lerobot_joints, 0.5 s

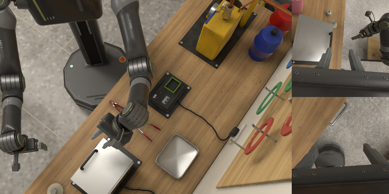R joints 48 11 68 13 -114 8, 641 -235 113, 0 0 -100, 0 -100 0, 110. L joints 67 16 67 59 -106 -4, 690 91 357, 16 -65 -74, -64 -64 42, 41. Torso joints 818. Camera 897 224 1418, -31 4 -95, 14 99 0
{"right_j1.pos": 47.6, "right_j2.pos": 10.9, "right_j3.pos": 67.8, "right_j4.pos": 13.1, "right_j5.pos": -114.0, "right_j6.pos": 8.0, "right_grip.pos": 100, "left_j1.pos": 66.6, "left_j2.pos": 15.6, "left_j3.pos": 67.4, "left_j4.pos": 58.6, "left_j5.pos": -105.8, "left_j6.pos": -4.3, "left_grip.pos": 37, "t1.pos": 817.9}

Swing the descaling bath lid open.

{"right_j1.pos": 47.8, "right_j2.pos": 11.0, "right_j3.pos": 68.2, "right_j4.pos": 13.2, "right_j5.pos": -114.7, "right_j6.pos": 8.2, "right_grip.pos": 100, "left_j1.pos": 67.2, "left_j2.pos": 15.8, "left_j3.pos": 67.1, "left_j4.pos": 58.8, "left_j5.pos": -106.1, "left_j6.pos": -4.1, "left_grip.pos": 37, "t1.pos": 766.0}
